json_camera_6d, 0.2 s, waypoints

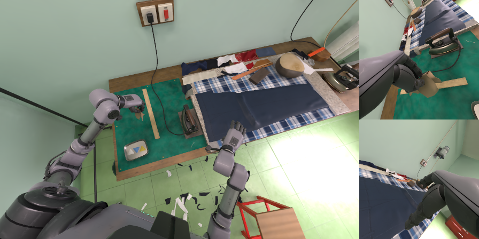R 271 67 659, 28 -13 95, 46 -85 -26, 96, tips 15 -12 123, 26 105 124, 5 106 125, -16 106 122, -40 102 103. L -232 -50 692, -4 39 92, -79 55 -26, 2, tips 15 -39 123, 21 -55 125, 5 -57 125, -11 -51 122, -29 -53 109. Base. Camera 883, 0 -36 -93
{"right": {"position": [0.271, 0.067, 0.659], "rotation": [-0.841, -0.512, 0.177, 0.463, -0.849, -0.256], "gripper": 0.096, "thumb": [0.015, -0.012, 0.123], "index": [0.026, 0.105, 0.124], "middle": [0.005, 0.106, 0.125], "ring": [-0.016, 0.106, 0.122], "little": [-0.040, 0.102, 0.103]}, "left": {"position": [-0.232, -0.050, 0.692], "rotation": [0.606, 0.742, -0.287, -0.794, 0.549, -0.260], "gripper": 0.002, "thumb": [0.015, -0.039, 0.123], "index": [0.021, -0.055, 0.125], "middle": [0.005, -0.057, 0.125], "ring": [-0.011, -0.051, 0.122], "little": [-0.029, -0.053, 0.109]}, "base": [0.000, 0.000, 0.000]}

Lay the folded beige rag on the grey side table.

{"right": {"position": [0.271, 0.067, 0.659], "rotation": [-0.841, -0.511, 0.176, 0.463, -0.849, -0.256], "gripper": 0.096, "thumb": [0.015, -0.012, 0.123], "index": [0.026, 0.105, 0.124], "middle": [0.005, 0.106, 0.125], "ring": [-0.016, 0.106, 0.122], "little": [-0.040, 0.102, 0.103]}, "left": {"position": [-0.211, -0.062, 0.654], "rotation": [0.617, 0.731, -0.291, -0.786, 0.558, -0.267], "gripper": 0.000, "thumb": [0.016, -0.040, 0.123], "index": [0.021, -0.054, 0.125], "middle": [0.005, -0.057, 0.124], "ring": [-0.011, -0.051, 0.122], "little": [-0.030, -0.054, 0.109]}, "base": [0.000, 0.000, 0.000]}
